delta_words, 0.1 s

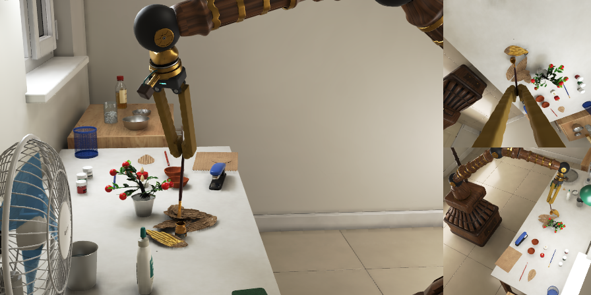R -90 380 1316, 12 91 41, -94 -2 33, 4. Camera 598, 0 28 96, 100 0 0

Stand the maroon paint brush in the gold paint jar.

R right 1 down 3 near 2 tipaway 0 close 4
